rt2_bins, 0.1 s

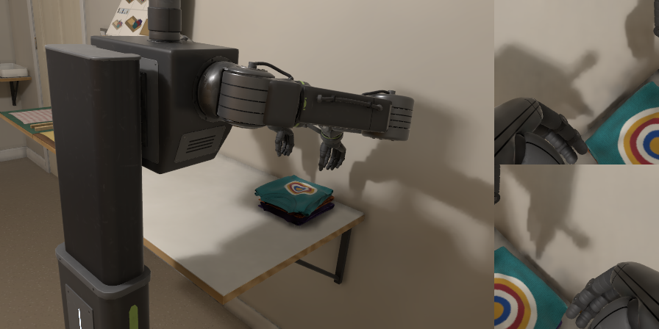R 592 -92 950, -10 12 -99, 99 13 -8, 23, tips 12 22 104, 17 57 105, 3 57 105, -10 57 102, -24 58 91. L 593 65 949, -10 -12 -99, -99 13 8, 23, tips 12 -21 104, 18 -57 105, 3 -57 105, -11 -57 102, -24 -59 91. Base. Camera -468 -682 1385, 71 61 -35, 67 -74 7

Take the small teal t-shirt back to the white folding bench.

0 137 131 120 129 127 129 184 128 128 128 128 128 128 128 128 128 128 128 128 128 128 128 137 126 120 128 128 128 183 128 128 128 128 128 128 128 128 128 128 128 128 128 128 128 128 128 128
